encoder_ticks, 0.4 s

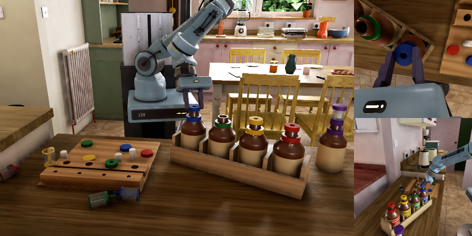R joints -61 51 -75 117 -73 -49 -55, 596 92 184, 57 2 -82, 4 -100 1, 33. Torso joints 467. Base. Camera 1453 -63 464, -93 13 -35, 13 99 1
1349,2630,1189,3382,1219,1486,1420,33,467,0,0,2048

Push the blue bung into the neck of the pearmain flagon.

1354,2637,1197,3383,1231,1483,1415,23,467,0,0,2048
